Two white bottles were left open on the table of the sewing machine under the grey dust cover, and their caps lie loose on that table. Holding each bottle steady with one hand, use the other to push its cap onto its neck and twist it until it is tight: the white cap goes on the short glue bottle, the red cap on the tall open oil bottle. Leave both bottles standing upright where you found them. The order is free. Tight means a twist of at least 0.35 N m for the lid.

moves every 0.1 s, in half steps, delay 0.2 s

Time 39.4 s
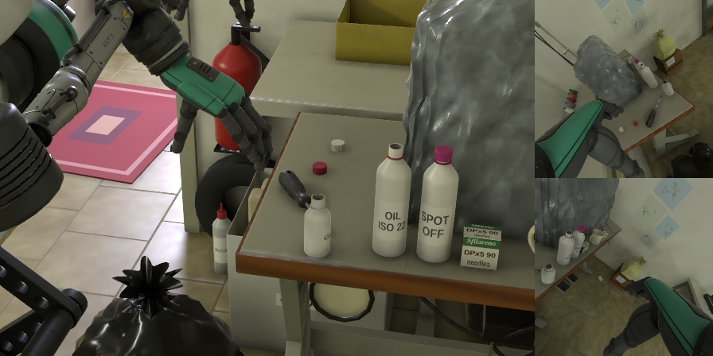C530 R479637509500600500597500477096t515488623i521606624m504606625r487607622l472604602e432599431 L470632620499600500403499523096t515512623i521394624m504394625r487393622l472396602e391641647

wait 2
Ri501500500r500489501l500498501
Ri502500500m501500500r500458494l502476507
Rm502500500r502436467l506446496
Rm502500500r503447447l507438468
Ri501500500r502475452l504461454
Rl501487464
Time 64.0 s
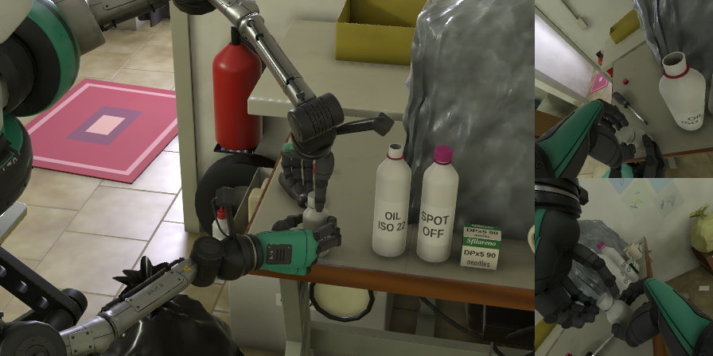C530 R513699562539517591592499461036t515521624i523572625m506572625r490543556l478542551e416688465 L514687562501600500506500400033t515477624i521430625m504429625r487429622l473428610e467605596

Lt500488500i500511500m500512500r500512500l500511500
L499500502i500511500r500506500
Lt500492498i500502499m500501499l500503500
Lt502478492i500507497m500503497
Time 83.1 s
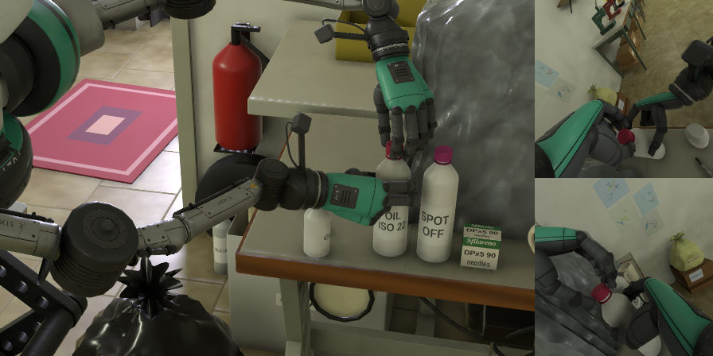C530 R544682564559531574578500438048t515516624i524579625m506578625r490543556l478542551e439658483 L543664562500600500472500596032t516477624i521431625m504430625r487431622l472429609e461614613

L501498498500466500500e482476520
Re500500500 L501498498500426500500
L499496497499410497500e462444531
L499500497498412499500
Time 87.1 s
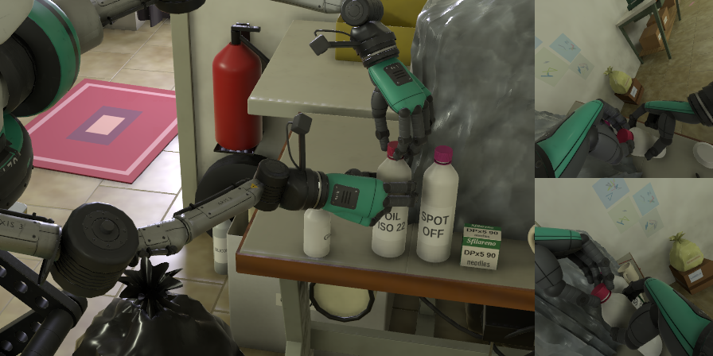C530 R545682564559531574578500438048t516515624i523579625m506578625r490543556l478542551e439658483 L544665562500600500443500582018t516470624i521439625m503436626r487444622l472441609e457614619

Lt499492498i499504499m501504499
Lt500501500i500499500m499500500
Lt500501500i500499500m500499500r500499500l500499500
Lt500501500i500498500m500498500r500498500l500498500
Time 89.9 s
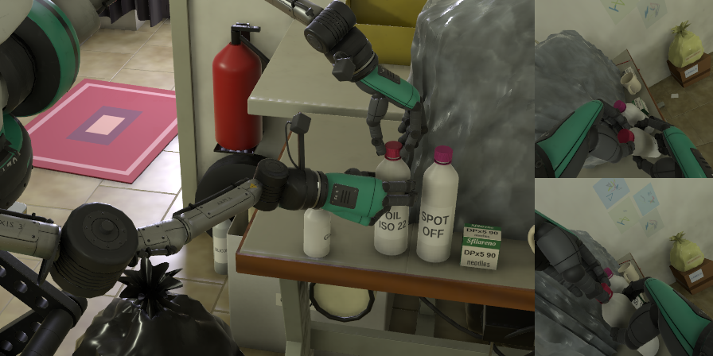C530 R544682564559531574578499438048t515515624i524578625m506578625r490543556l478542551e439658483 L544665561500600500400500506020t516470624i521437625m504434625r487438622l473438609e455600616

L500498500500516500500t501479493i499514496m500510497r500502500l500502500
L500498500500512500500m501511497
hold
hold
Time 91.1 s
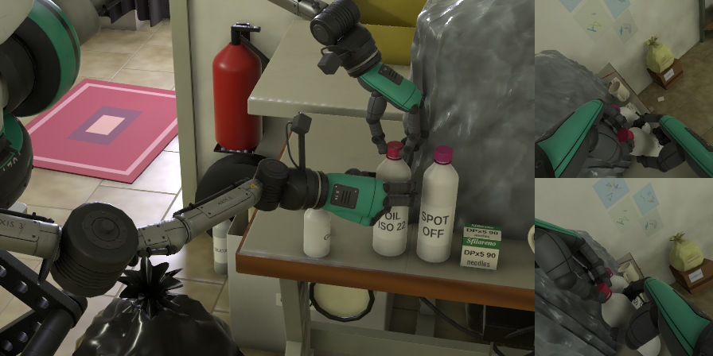C530 R544682564559531574578499438048t516515624i524578625m506578625r490543556l478542551e439658483 L544665561500600500407500538018t518469624i521437625m504435625r487441622l472439609e454604620

L500500500500528500500t498468486i499519493m501512495
L499500502500528500500t497469486
L497500501500528500500
L497500501502528501500
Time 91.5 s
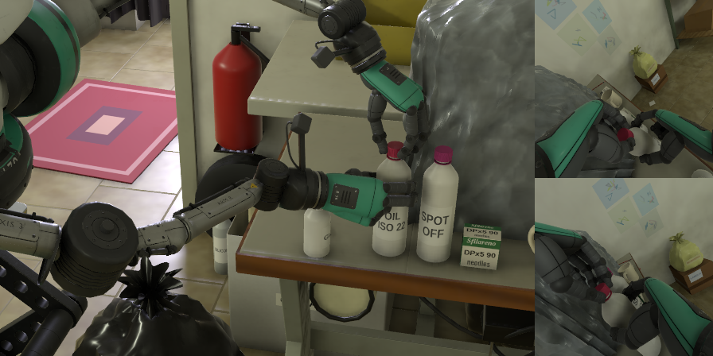C530 R545682564560531574578500437048t516515624i523578625m506578625r490543556l478542551e439658483 L544665562500600500417500556016t520467624i521437625m504435625r487441622l472439609e454607621

L500500500502528501500t494471487e508506493
L500500500500530500500
L500500500500530500500t492472487m501512495e510502489
L499502502500528500500
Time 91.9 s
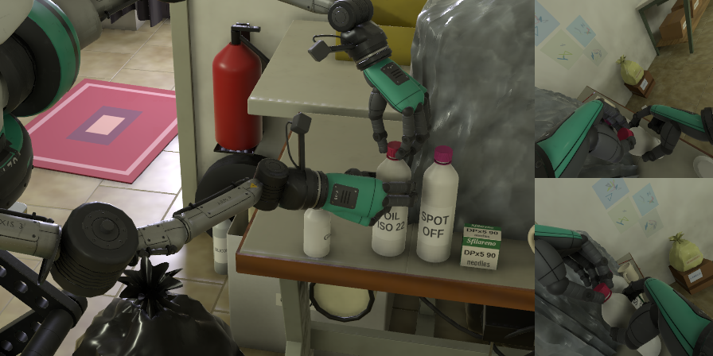C530 R545682564560531574578500437048t516515624i523578625m506578625r490543556l478542551e439658483 L544665562500600500430500572015t522466623i521437625m504435625r487441622l472439609e456609620

L497500501500528500500t489475488
L497500501500522500500
Rm500482496 L500502500500516500500
L501502498502512501500t488474488
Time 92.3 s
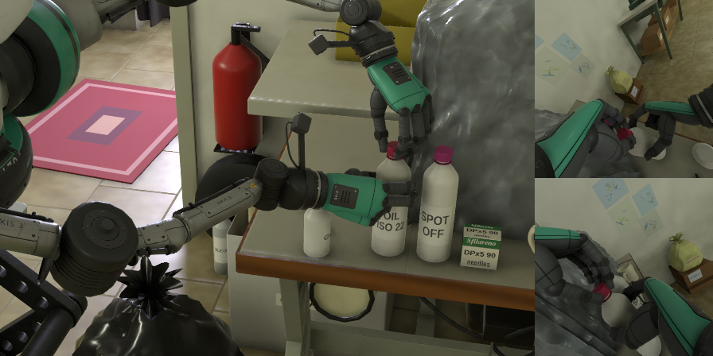C530 R544682564560531574578499437048t516515624i523578625m506578625r490543556l478542551e439658483 L544665562500600500444500583015t522466623i520437626m503436625r487441622l472439609e457611618

L498502499502510501500
L498502499500510500500t486474488
L499502502500512500500
L499502502500512500500
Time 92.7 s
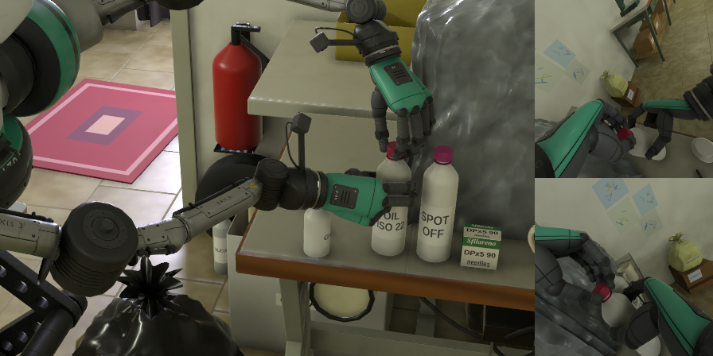C530 R544682564560531574578500437048t517515624i523578625m506578625r490543556l478542551e439658483 L544665562500600500450500587014t522466623i521437625m503436625r487441622l472439609e458611617

L500502500500510500500
L500502500502510501500
L500502500502512501500
Rt499537488 L501502503500510500500t489476489i500509496m502515494
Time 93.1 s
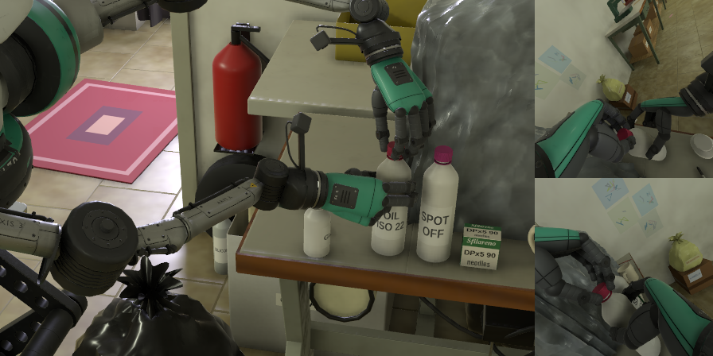C530 R545682564560531574578500437048t517515624i523579625m506578626r490543556l478542551e439658483 L543665562500600500457500590011t518465623i521443624m503434625r487441622l472439609e459612616

L502502501500512500500
L501502503500518500500
L502502501500522500500t490478490i500503499m501516493r501505498
L502502501500516500500t490480490i500498501m501517492r501506497
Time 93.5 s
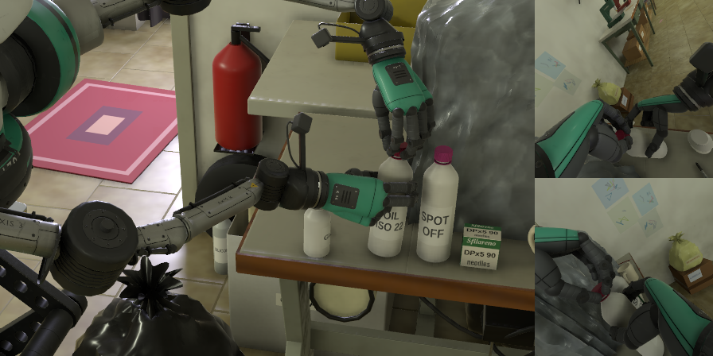C530 R545682564560531574578500437048t518516624i523580625m506578626r490543556l478542551e439658483 L543665562500600500466500594006t516462622i521449621m504433626r487440622l472439609e460613614

hold
Rt497536489i499479496 Lt490482491
hold
L500500500
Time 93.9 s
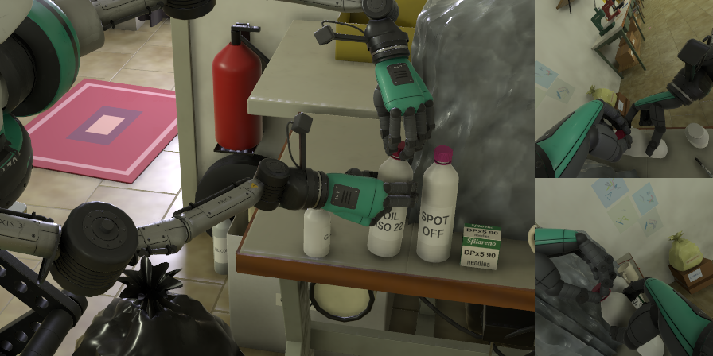C530 R545682564559531574578500437048t518516624i523580625m506578626r490543556l478542551e439658483 L543665562500600500473500596006t516462622i521448622m504434625r487441622l472439609e462614613

hold
hold
hold
Lt492484493m501514494r501505498
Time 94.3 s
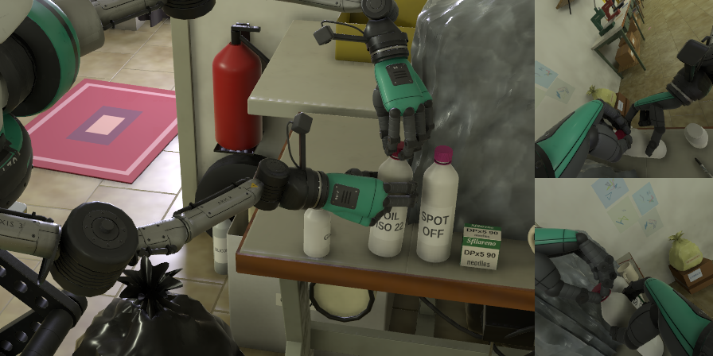C530 R545682564559531574578500437048t517516624i523580625m506578626r490543556l478542551e439658483 L543665562500600500473500596006t516462622i521448622m504434625r487441621l472439609e461614613

Lt496493497m501506497r501502499
Lt500501500m500499500r500499500
Lt499501500i500499500l500499500
Lt498502500i500498500m500498500r500497500l500497500
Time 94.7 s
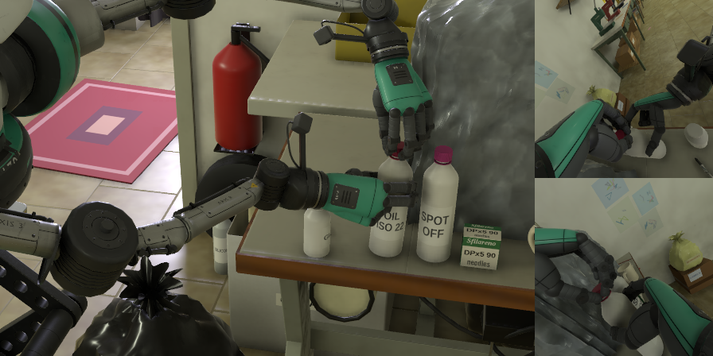C530 R545682564559531574578500437048t516516624i523580625m506579626r490543556l478542551e439658483 L543665562500600500473500596007t518463622i521448622m504433625r487441621l472439609e461614613

Lt498502500i500496500m500498500r500497500l500496500
Lt498505500i500493501m500496500r500494500l500494500
Lt497511501i500485503m500496500r500491500l500491500
Lt496513502i500485503m500499500l500492500
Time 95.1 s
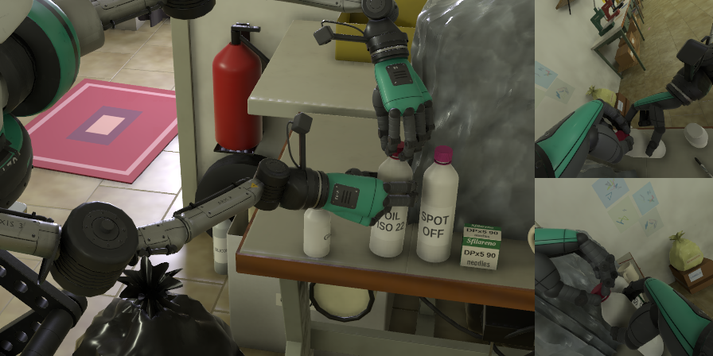C530 R545682564559531574578500438048t516516624i524580625m506579626r490543556l478542551e439658483 L543665562500600500473500596013t518466622i521444622m504430625r487437621l472435609e461614613

Lt495513502i500490502
L502498501500498500500i500496501
L503496499500470500500t500501501e485476517
L504496500500432500500t501497500
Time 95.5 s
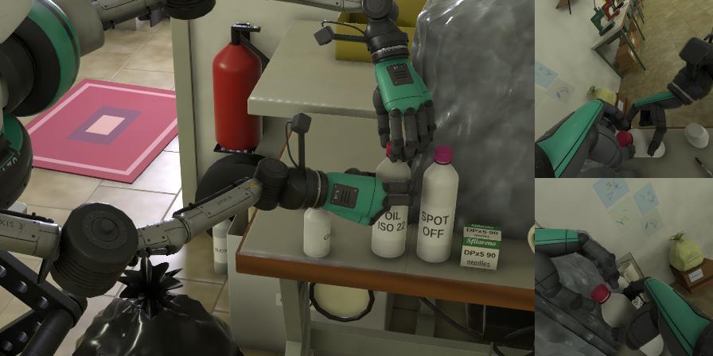C530 R544682564559531574578500438048t514516624i524579625m507579626r490543556l478542551e439658482 L543665562500600500472500596035t514480624i521431625m504429625r487430621l472427609e462614613

L502494501500414500500
L498494499498412499500
L500496496499416497500
L501498494498422499500
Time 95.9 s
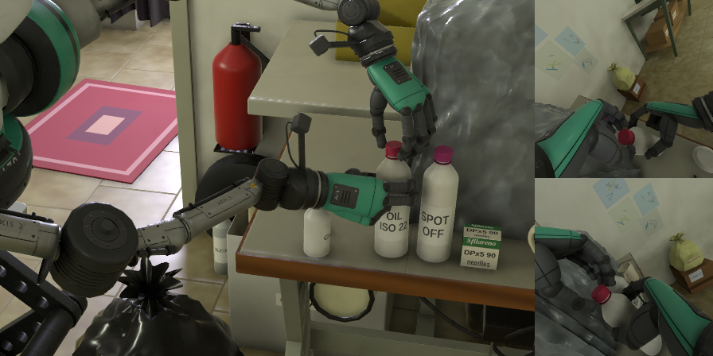C530 R544681564559531574578499438048t513516624i524579625m507579626r490543556l478542551e439658483 L544665562499600500425499566033t515477624i521430625m504429625r487430621l472427609e455604618

Rt503536489m499480494 L502498496498436499500e495448469
L503498499500464500500
L502498501500488500500
hold
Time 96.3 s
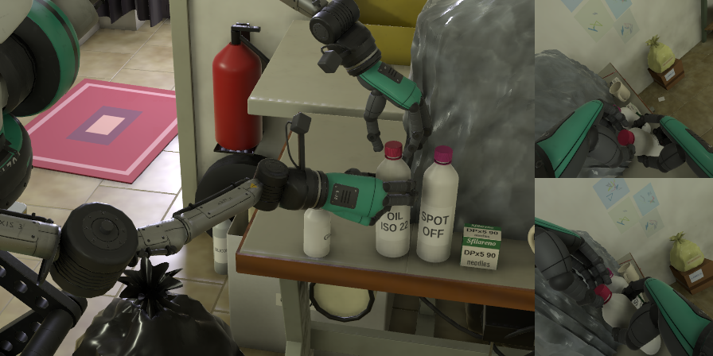C530 R544681564559531574578499438048t513516624i524579625m507579626r490543556l478542551e439658483 L544665561500600500404500527033t515477624i521430625m504429625r487430621l472427609e453594614

hold
Rt504536490m499479494 L496502500t500496500i500503500m500505500r501504500l500505500
L494504499t500490500i500509500m500510500r501510500l500510500
L496504500t500488500i500511500m500511500r500511500l500511500
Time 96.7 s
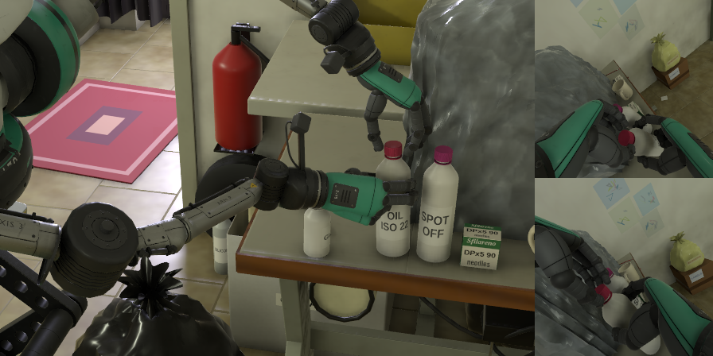C530 R544681564559531574578499438048t513516624i524579625m507579626r489543556l478542551e439658483 L544665562500600500404500526031t515477624i521431625m504430625r487430621l472428609e453593614

Rt505537489 Lt501493498i500503499m500501499r500504500l500504500
Lt502481493i500505497m500503497
Lt504469486i499511494m501507495
Lt502478492i499510497m501508497
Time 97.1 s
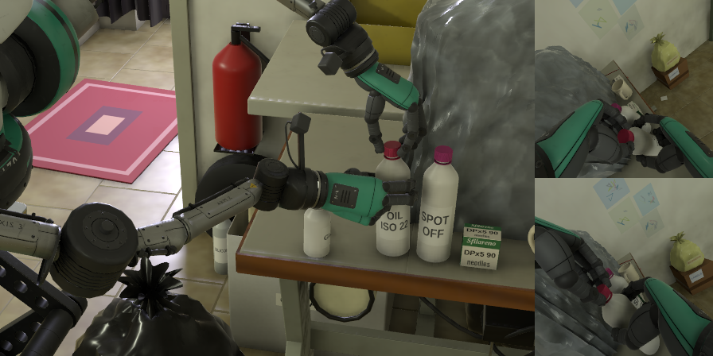C530 R544681564559531574578499438048t514516624i524578625m507579626r490543556l478542551e439658482 L543665561500600500404500527020t515470624i521436625m504433625r488438621l472436609e452593614

Li499512497m501511497r500502500l500502500
Lt501482494
hold
Lt501481493m500511496
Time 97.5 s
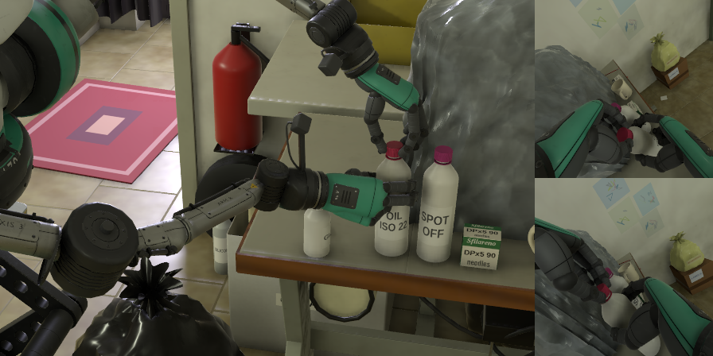C530 R544682564559531574578499438048t515515624i524578625m507578626r490543556l478542551e439658483 L543665562500600500404500527018t516468623i521436625m504433626r488439621l472437609e452593614

L502500501500510500500
L503500503500522500500
L503500503500526500500t501478492i500512496
L501500503500526500500t501475490i500514495m501511496
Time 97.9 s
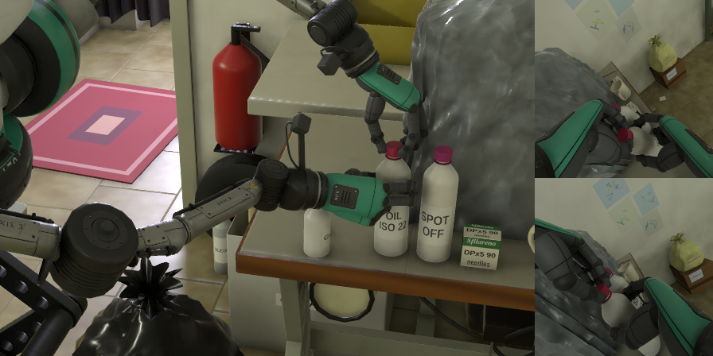C530 R544682564559531574578499438048t515515624i524578625m507578626r490543556l478542551e439658483 L543665562500600500406500534018t516468623i521437625m504434625r488440621l472438609e453595615

L499500502502528501500t500476491m501510496
Rt504538489m499481495 L499500502502528501500t498475490
L499500502500526500500t498473488i498516494m501512495
L499500502500526500500t497472487i498517493
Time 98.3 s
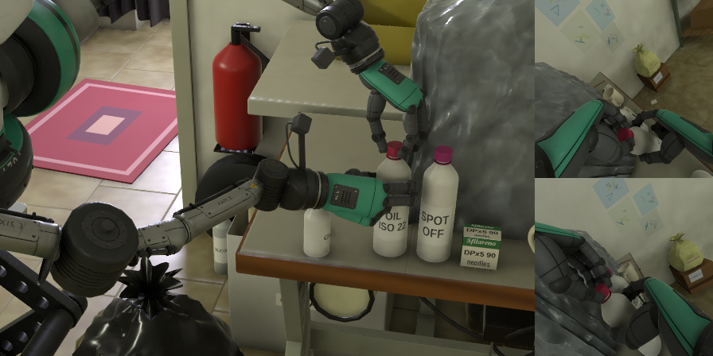C530 R545682564560531574578499437048t516515624i524578625m507578626r490543556l478542551e439658483 L544665562500600501415499552017t519467623i522436625m503434625r488440621l472438609e453601618

L497500501500528500500t496473487
L497500501500528500500t494473488i500518493
L498500499500528500500
L500500500500528500500t492475489m502513495
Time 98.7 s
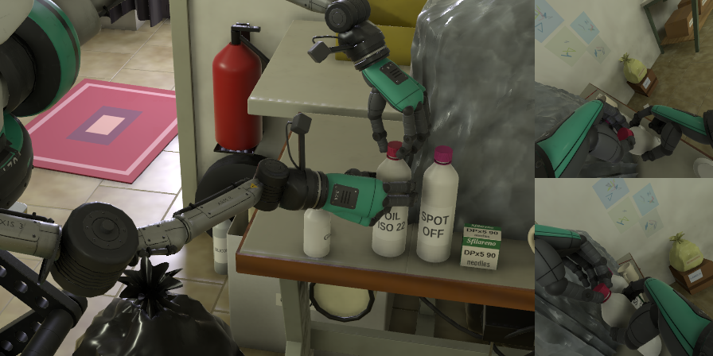C530 R544682564560531574578499437048t516515624i524578625m507578626r490543556l478542551e439658483 L544665562500600500427500568015t521465623i521436625m503434625r488440621l472438609e454605619

L500500500500522500500
L497500501500514500500
L497500501500510500500t490476489i498515494m502514494
L498502499499510502500
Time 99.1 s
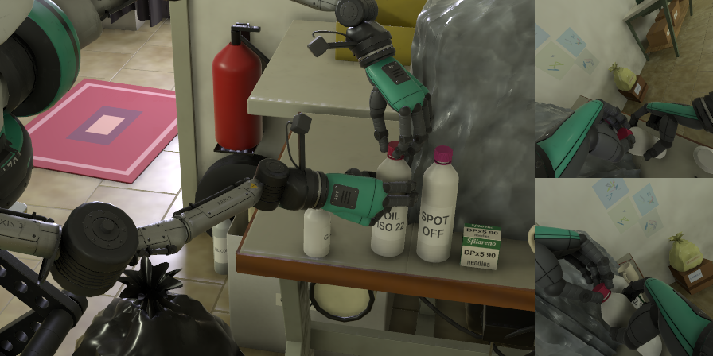C530 R545682564560531574578499437048t517515624i524578625m507578626r490543556l478542551e439658483 L544665562500600500438500578013t522464622i523438624m503434625r488440621l472438609e456608619

L500500500499510502500t488477489
L500500500502510501500
L497502501502510501500
L497502501500510500500t487477489
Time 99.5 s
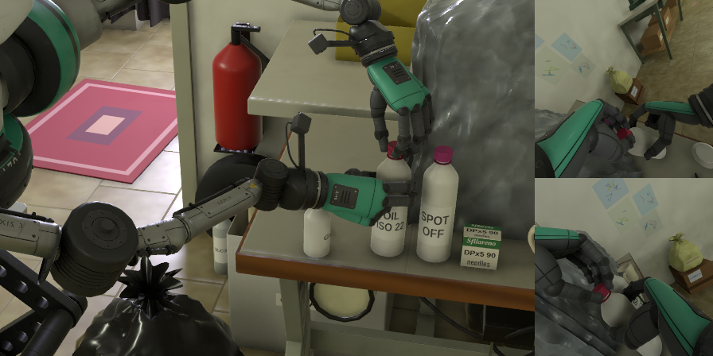C530 R545682564560531574578499437048t517515624i524578625m507577626r490543556l478542551e439658483 L544665562500600500443500582012t522464622i522438624m503434625r488440621l472438609e457609618

L499502502500510500500
L500502500500512500500t486477489i499514495
L501502503500512500500t488478489i499509497m501515493
Rt500538489m499482495 L501502503500512500500i499503499m501517492r500505498
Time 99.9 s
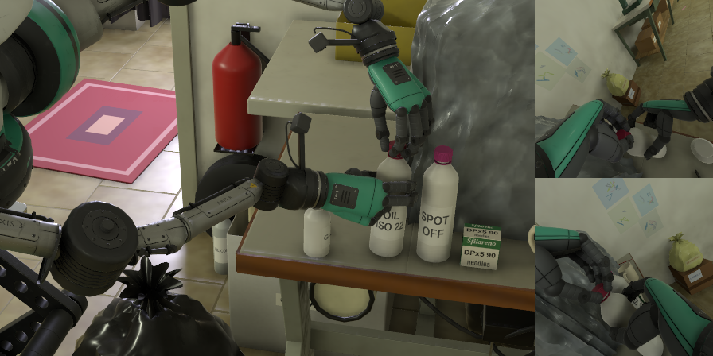C530 R545682564560531574578499437048t518515624i524579625m507577626r490543556l478542551e439658483 L543665562500600500449500586008t518462622i521446621m504433625r488439621l472438609e458610617

L499502502500516500500
L500502500500522500500
L502502501500520500500t502474488i500509497m501514496l500502500
L502502501500514500500
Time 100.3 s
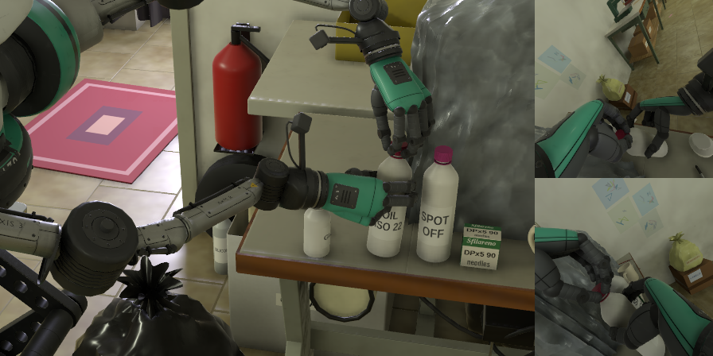C530 R545682564560531574578500437048t518515624i523579625m506577625r490543556l478542551e439658483 L543665562500600500459500591006t517461621i520446622m504433625r487441621l472438609e459611616

L502502501502510501500
Rt499538489 L500502500502510501500t499477489i499509497m501517495l501502500
L502502501500510500500i499508497m501515495r501502500
L502502501500510500500t498480490l500502500
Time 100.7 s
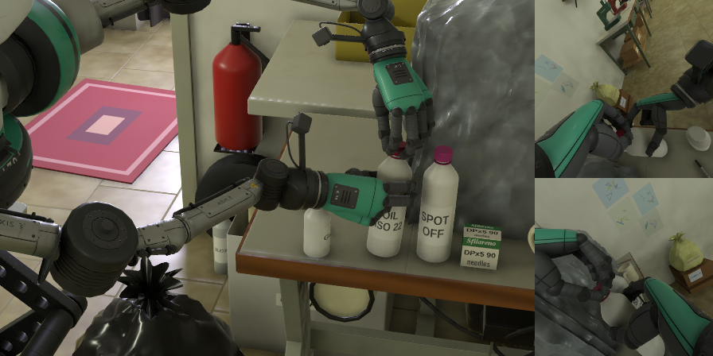C530 R545682564559531574578500438048t518515624i523579625m506577625r490543556l478542551e439658483 L543665562500600500468500595002t521457621i521447622m504434626r487442620l472440609e461612614

L501502503500516500500t497482492i499507498m501514496l500502500
L499504502502520501500t497484493i499506498m501513496
L502504501502514501500t496486494i499505498m501512496
Rt498538489 L502504501t496488495i499505498l500502500
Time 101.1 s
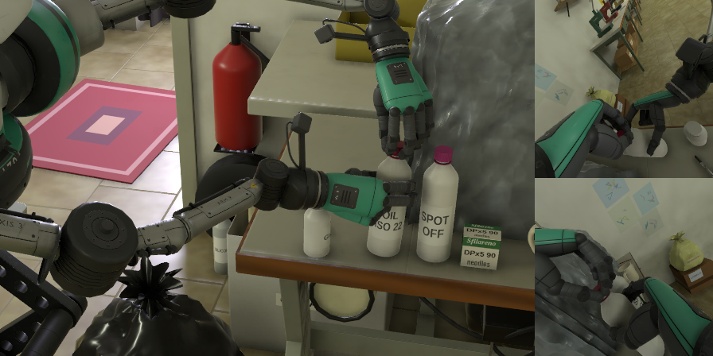C530 R544682564559531574578500438048t517515624i523578625m506577625r490543556l478542551e439658483 L543665562500600500479500598002t522458621i521446623m503436626r488443621l472442609e462613611

Lt495490497i499503499m501510497
L501504503500500500500t495491497
Lt495492497i500502499
L500500500t495493498i500502500
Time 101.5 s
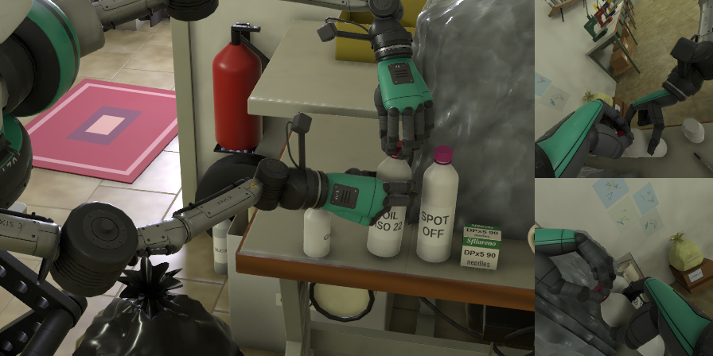C530 R544682564559531574578500438048t516515624i523578625m506577625r489543556l478542551e439658483 L543665562500600500481500598002t522458622i520446623m503436627r488444621l472444609e463614610

hold
hold
L502502501
L500500500
